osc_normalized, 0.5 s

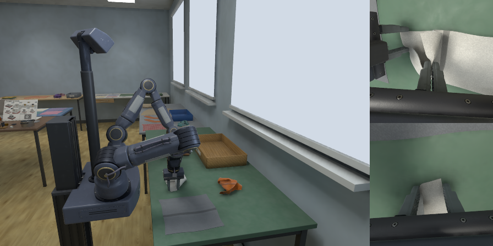R 362 31 14, 0 15 -99, -100 1 0, 40. L 386 133 82, -1 -34 -94, 1 94 -34, 2. Base. Camera 198 -1098 688, 19 95 -25, 98 -20 0

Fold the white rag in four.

[-0.003, -0.004, 0.005, 0.000, -0.005, 0.000, 0.43, 0.000, 0.000, 0.000, 0.000, 0.000, 0.000, 1.00, 0.000, 0.000, 0.000]
